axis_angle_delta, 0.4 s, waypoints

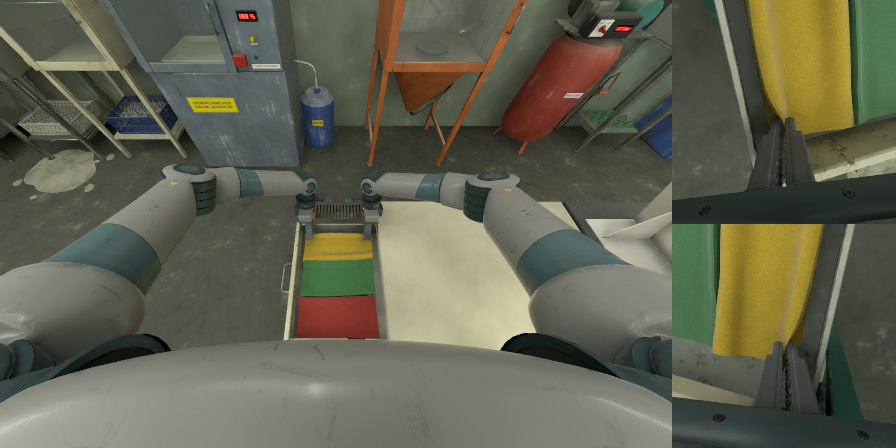R 573 -126 749, -24 0 -97, 97 -1 -24, 5. L 576 106 748, -24 0 -97, -97 1 24, 5. Base. Head 0 58. Camera 126 0 1563, 53 0 -85, 0 -100 0

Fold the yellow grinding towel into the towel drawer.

right position: -0.6 0.0 -0.1; rotation: -0.30 0.95 -0.01 0.1; gripper: 2.0
left position: -0.7 0.0 -0.1; rotation: 0.21 0.92 0.33 0.1; gripper: 1.6
base: 0.0 0.0 0.0
